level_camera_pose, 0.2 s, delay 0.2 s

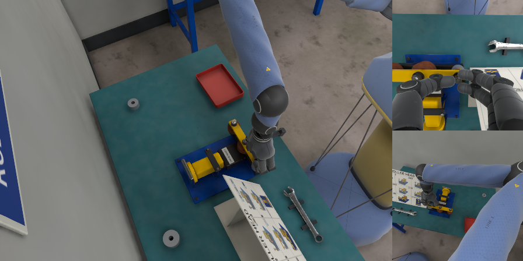R 129 1064 494, 0 100 0, 36 0 -93, 4, tips 0 -16 158, 15 9 160, -15 11 160. Base. Camera 1182, -7 86 51, 100 8 0
R532766374500600500536500407004t500500500i500500500m500500500 B500500500

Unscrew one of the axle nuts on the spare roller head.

R532766373500600500591500459000t500503499i500498499m500497499
